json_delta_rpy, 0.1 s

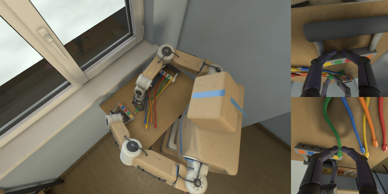R 424 -37 58, 7 23 -97, -96 28 -1, 5, tips 0 -10 145, 0 12 146. L 502 36 20, -6 -41 -91, 87 -47 15, 13, tips 0 15 146, 0 -15 147. Base. Camera 241 261 1061, 15 -37 -92, -95 -32 -2

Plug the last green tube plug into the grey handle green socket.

{"right": {"position": {"x": 5.0, "y": -5.8, "z": -9.9}, "rotation": {"roll": 0.1, "pitch": 0.0, "yaw": -2.9}, "grip": 0.00}}
